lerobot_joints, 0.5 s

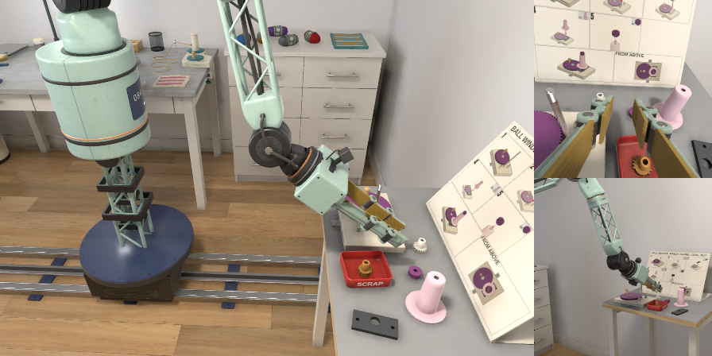R joints 42 66 98 -41 -42 12, 892 -566 877, 81 -13 -57, -15 -99 2, 35. Torso joints 255. Camera 646 -1202 1457, -4 82 -58, 100 5 0
{"j1.pos": 41.7, "j2.pos": 65.8, "j3.pos": 97.8, "j4.pos": -41.4, "j5.pos": -42.2, "j6.pos": 12.0, "grip.pos": 20, "t1.pos": 254.7}

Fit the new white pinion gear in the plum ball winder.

{"j1.pos": 43.2, "j2.pos": 69.4, "j3.pos": 84.4, "j4.pos": -75.9, "j5.pos": -44.7, "j6.pos": 31.1, "grip.pos": 21, "t1.pos": 254.7}
